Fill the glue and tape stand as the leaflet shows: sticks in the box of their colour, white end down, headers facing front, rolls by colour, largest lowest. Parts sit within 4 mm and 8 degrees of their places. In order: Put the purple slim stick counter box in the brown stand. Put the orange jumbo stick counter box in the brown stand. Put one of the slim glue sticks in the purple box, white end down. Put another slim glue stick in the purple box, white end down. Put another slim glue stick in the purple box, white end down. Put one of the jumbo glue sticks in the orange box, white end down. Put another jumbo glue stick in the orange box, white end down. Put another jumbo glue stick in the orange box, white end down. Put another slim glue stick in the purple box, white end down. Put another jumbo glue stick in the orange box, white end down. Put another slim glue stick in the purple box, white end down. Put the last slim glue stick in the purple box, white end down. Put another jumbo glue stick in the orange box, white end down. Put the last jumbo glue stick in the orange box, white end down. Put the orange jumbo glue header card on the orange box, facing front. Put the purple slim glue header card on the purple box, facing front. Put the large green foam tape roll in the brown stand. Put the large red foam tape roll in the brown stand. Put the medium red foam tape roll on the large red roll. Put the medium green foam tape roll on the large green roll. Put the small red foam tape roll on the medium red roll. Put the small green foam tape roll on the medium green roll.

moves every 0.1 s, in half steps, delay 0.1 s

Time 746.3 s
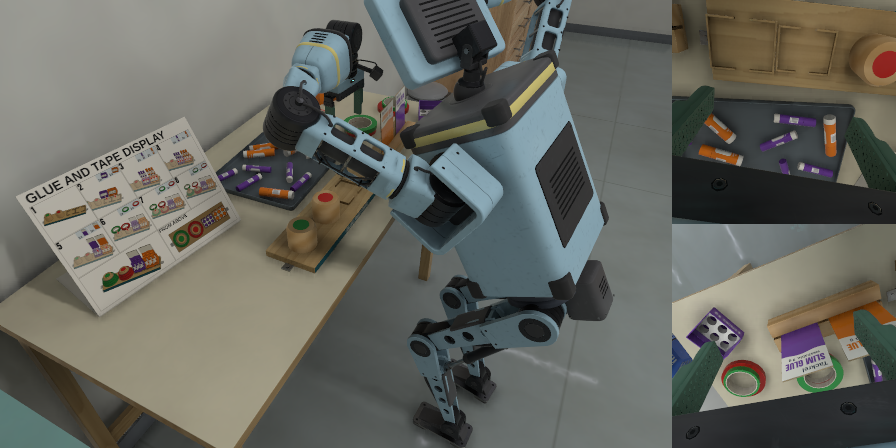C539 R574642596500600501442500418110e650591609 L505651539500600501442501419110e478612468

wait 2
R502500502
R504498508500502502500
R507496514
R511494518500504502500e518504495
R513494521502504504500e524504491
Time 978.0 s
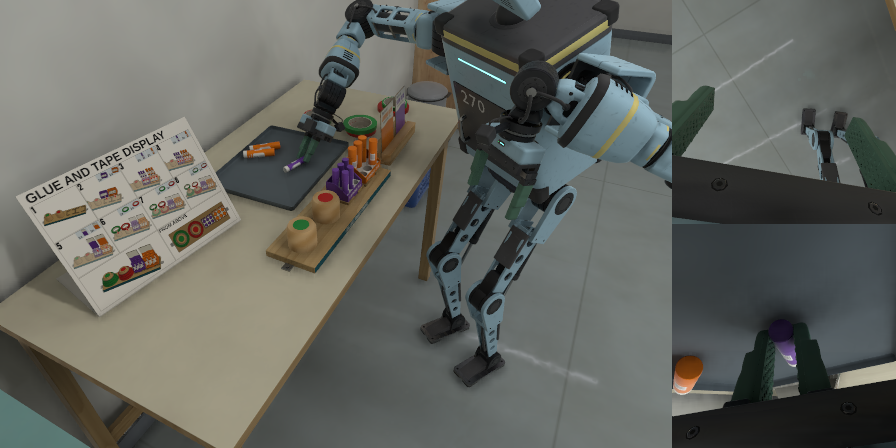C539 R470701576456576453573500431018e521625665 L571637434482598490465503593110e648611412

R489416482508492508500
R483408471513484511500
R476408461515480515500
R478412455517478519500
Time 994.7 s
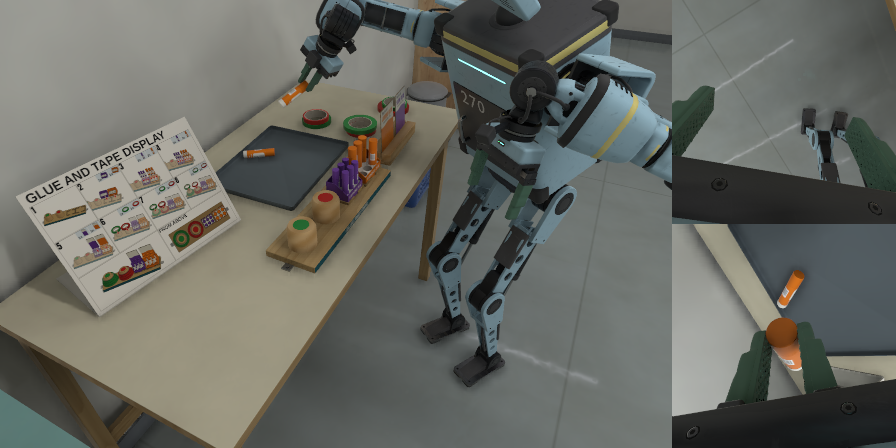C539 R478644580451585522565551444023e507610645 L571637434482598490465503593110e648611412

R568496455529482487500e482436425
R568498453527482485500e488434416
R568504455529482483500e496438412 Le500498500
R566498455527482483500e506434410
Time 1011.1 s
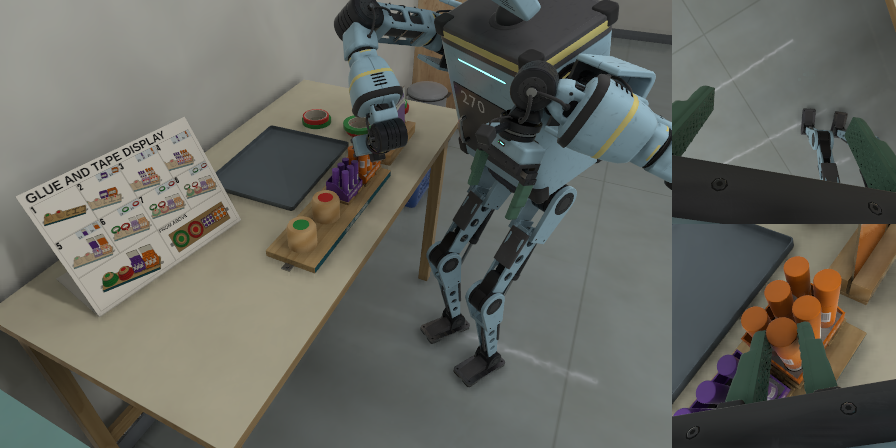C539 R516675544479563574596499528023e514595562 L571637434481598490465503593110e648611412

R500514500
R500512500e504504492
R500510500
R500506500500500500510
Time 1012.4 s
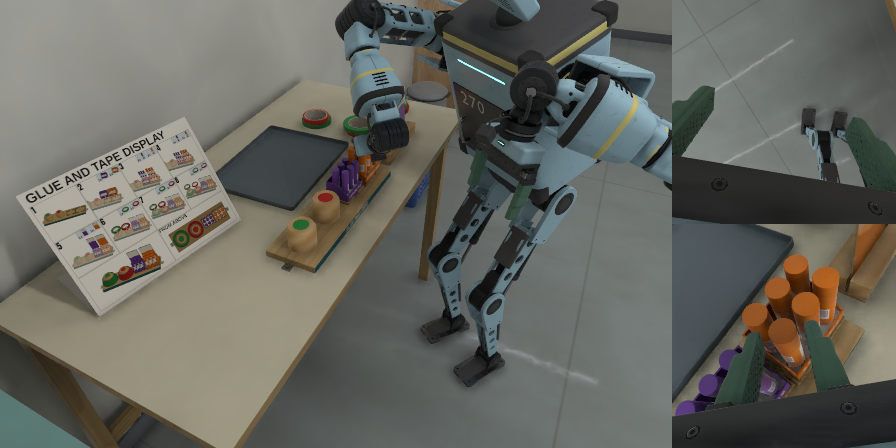C539 R517672543479563574596500528034e515595561 L571637434481598490465503593110e648611412

R520436545486520501500e493438564 Le502494502
R526454575482528501500e482440595
R530474589482532501500e477458607
R530482589482534501500e481468611
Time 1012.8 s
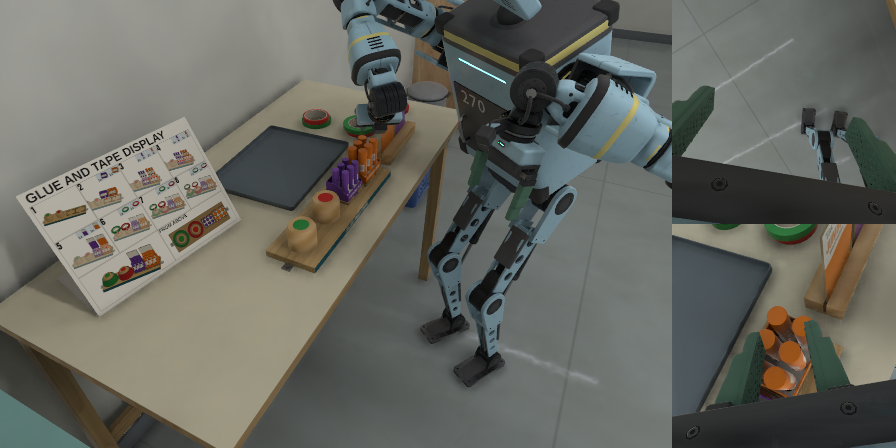C539 R522661554490572569599503511034e513582575 L571638434482598490465503594110e648611412

R530494589484536499500e485476615
R532500589486536497500e482500621
R530500583488534497500e482518623
R526502575490530496500e485534615
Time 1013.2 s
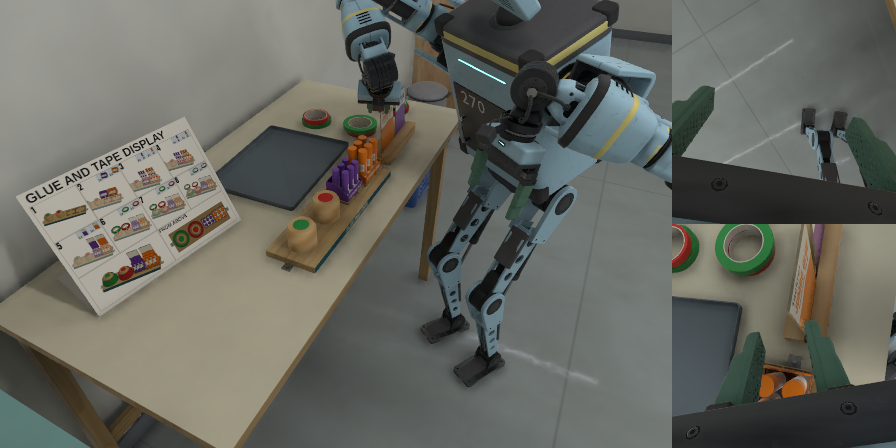C539 R530659573508580560599502485034e509578601 L571637434481598490465503594110e648611412

R519502557494524496500e490538591
R514500537498516498500e497524560
R507500518500508498500e499512530
hold
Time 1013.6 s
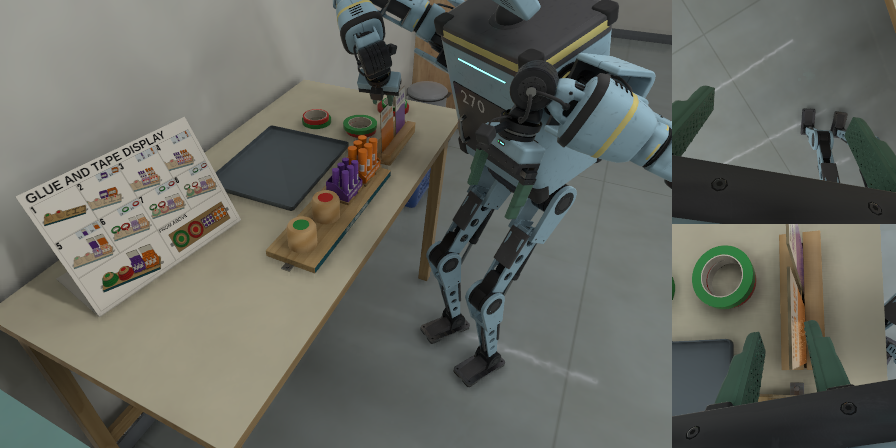C539 R534659584518582554595499470034e507584621 L571637435481598490465503594110e648611412

hold
hold
R504500500500504500500
R508500500500510500500
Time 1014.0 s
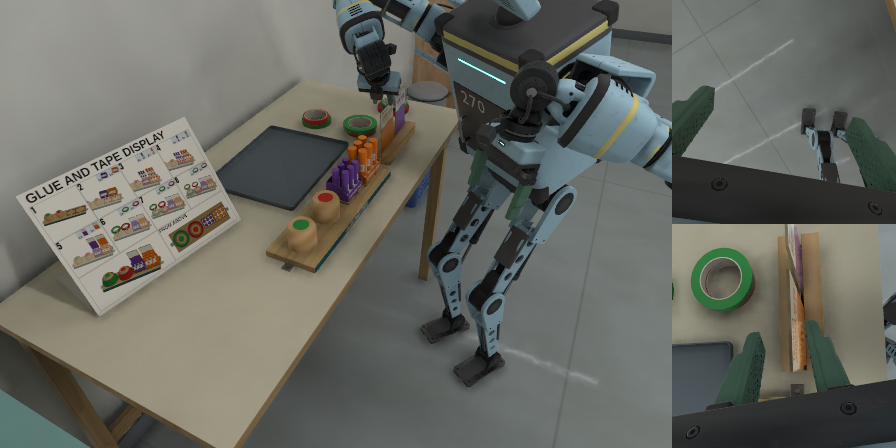C539 R534659584519582554595498469034e507584622 L571637434481598490465503593110e648611412

R512500497500516500500
R514500495500518502500
R512500497500514502500
R506500498500510500500
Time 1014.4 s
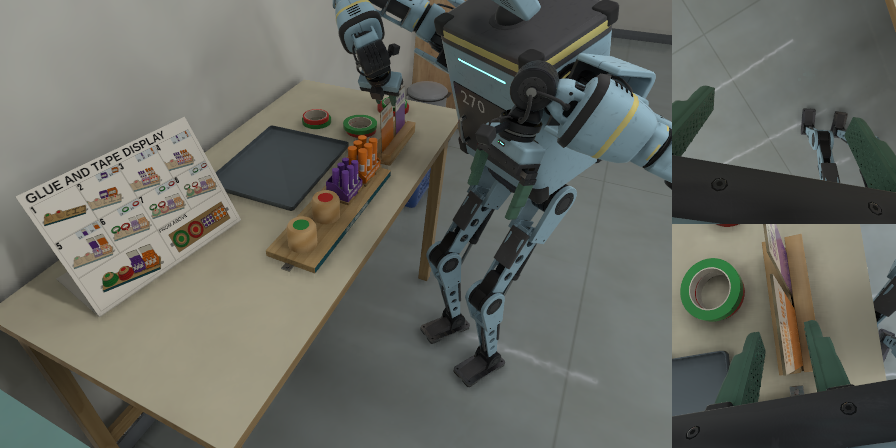C539 R536659584525582552591499458034e507585623 L571637434481598490465503593110e648611412

hold
R502500500
hold
R500500500
R500504500
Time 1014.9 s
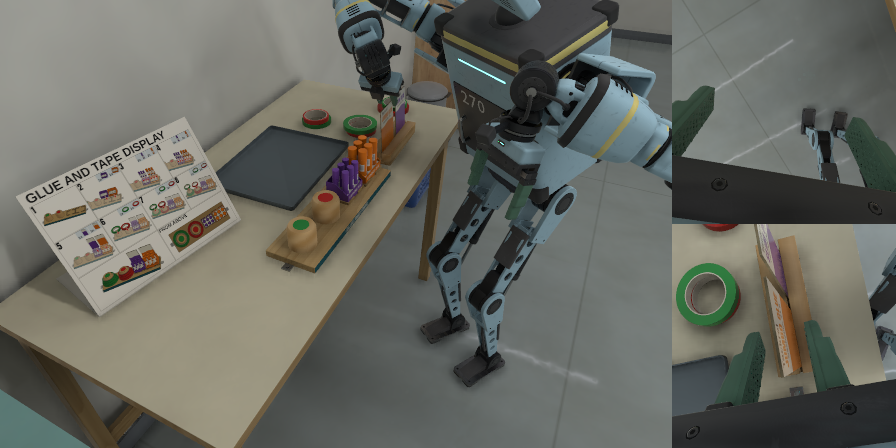C539 R537659584527582551590499455034e507585624 L571637434481598490465503593110e648611412

R500516500500502500500
R500528500
R500536500
R500538500
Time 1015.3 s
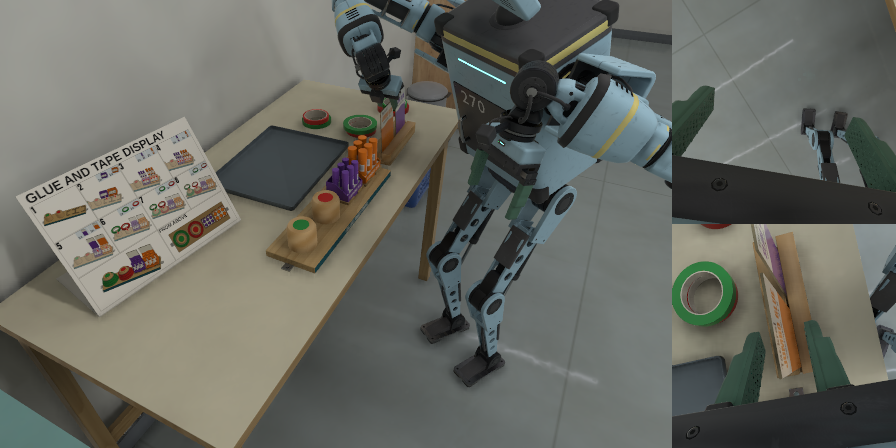C539 R537663583527582551589499455034e506587623 L571637434481598490465503593110e648611412

R500534498498500500500e486534499
R500526498e488534501
R500514500
R500504500
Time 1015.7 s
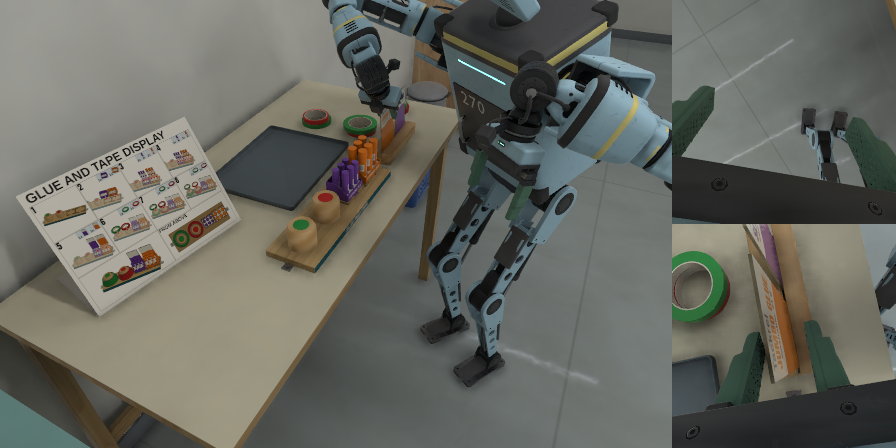C539 R537670583527582550589498454034e503593622 L571638434482598490465503593110e648611412

hold
hold
R500500500500500500497
hold
hold
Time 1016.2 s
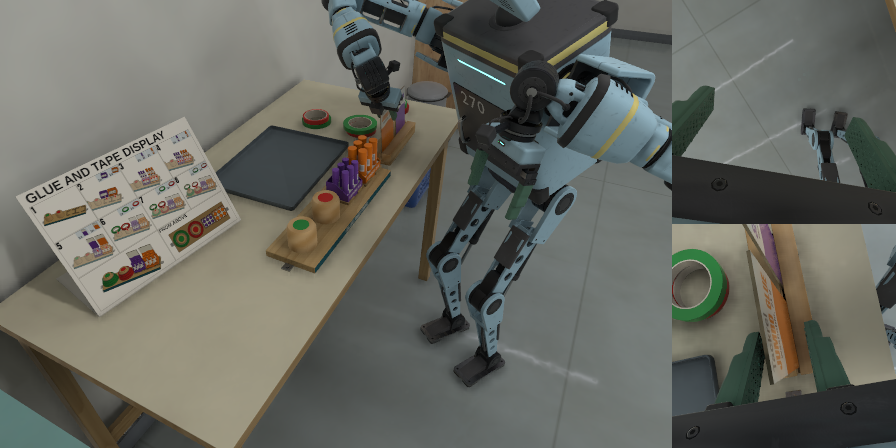C539 R537671583527582550589498455033e503593622 L571637434481598490465503593110e648611412

R500500500500500500497
hold
R500500500500500500497
hold
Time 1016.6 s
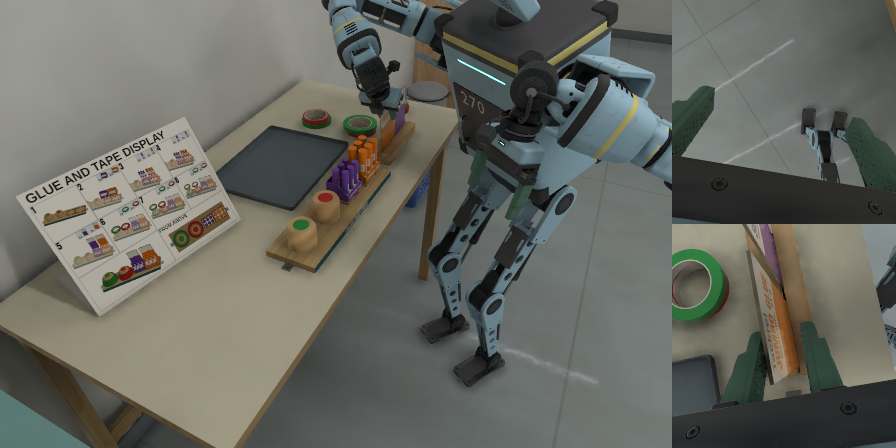C539 R537671583527582550589499455028e503593622 L571637434481598490465503593110e648611412

R500500500500500500497
hold
R500500500500500500497
hold
